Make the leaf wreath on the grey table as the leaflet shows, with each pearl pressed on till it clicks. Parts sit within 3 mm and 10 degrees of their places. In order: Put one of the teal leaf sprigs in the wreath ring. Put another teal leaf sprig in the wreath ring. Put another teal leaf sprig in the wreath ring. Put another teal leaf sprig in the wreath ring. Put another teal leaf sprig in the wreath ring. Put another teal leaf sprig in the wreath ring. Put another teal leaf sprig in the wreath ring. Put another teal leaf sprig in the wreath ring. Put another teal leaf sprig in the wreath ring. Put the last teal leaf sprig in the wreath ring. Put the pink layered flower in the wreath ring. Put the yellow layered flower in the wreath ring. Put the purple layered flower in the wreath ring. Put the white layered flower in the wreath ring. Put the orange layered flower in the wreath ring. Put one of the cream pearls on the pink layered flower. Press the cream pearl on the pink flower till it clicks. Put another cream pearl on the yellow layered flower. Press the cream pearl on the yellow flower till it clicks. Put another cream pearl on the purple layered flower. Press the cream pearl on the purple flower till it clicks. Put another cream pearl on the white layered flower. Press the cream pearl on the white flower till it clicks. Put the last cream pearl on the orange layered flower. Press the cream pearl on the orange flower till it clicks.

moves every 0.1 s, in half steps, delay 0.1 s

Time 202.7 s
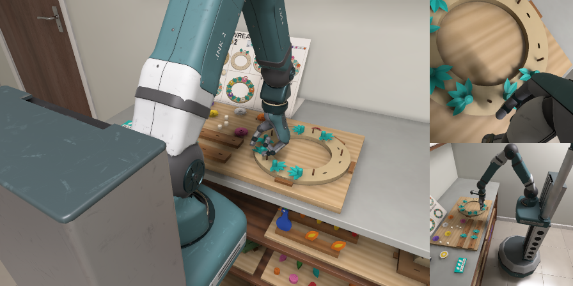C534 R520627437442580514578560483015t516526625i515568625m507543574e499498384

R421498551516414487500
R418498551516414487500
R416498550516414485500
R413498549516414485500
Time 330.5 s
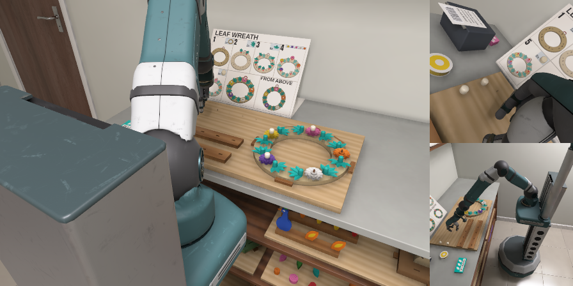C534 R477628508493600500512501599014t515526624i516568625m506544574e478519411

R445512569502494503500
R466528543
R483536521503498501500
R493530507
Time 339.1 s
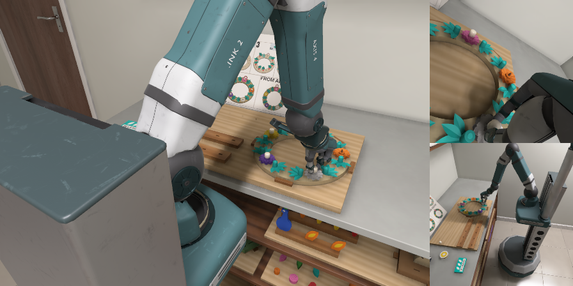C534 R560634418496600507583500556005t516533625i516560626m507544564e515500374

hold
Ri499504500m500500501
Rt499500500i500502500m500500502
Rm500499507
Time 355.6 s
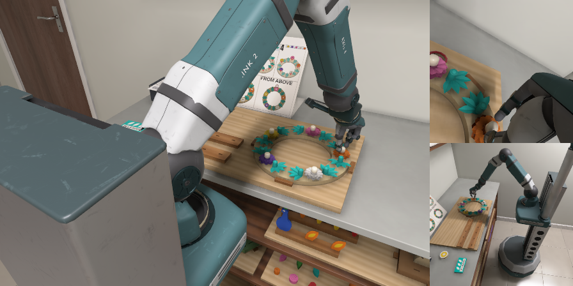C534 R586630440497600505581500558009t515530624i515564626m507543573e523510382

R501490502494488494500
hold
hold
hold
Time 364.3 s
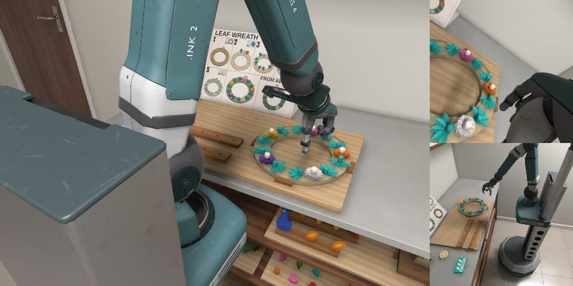C534 R553604409501600500578499563042t515508624i515585626m507543575e488485352

R496480493
R499488496
R498494497
hold
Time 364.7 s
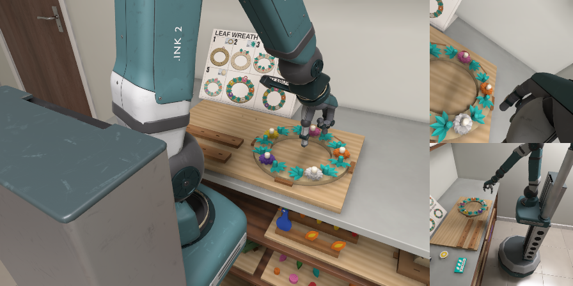C534 R552601408500600500578500562042t515508624i515586626m507543575e485484349

R500500500
hold
hold
hold
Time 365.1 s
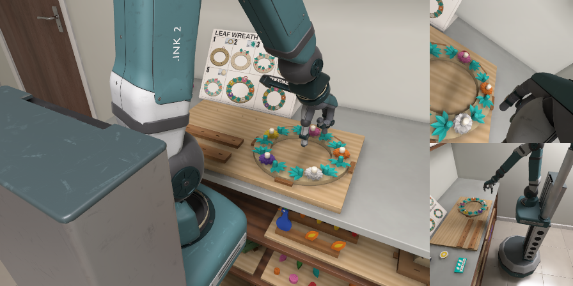C534 R552601408500600500578500562042t515508624i515586626m507543575e485484349

hold
hold
hold
hold
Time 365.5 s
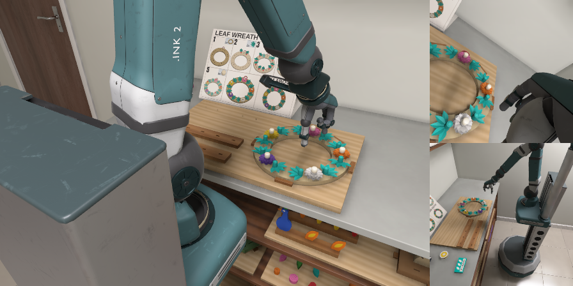C534 R552601408500600500578500562042t515508624i515586626m507543575e485484349

hold
hold
hold
hold
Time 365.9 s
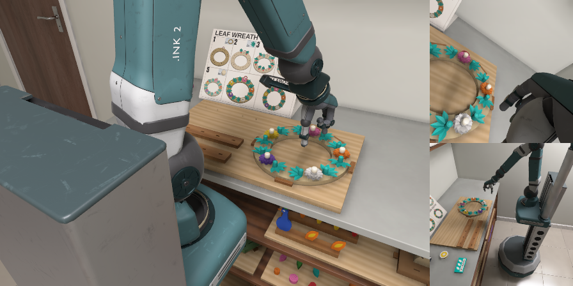C534 R552601408500600500578500562042t515508624i515586626m507543575e485484349

done
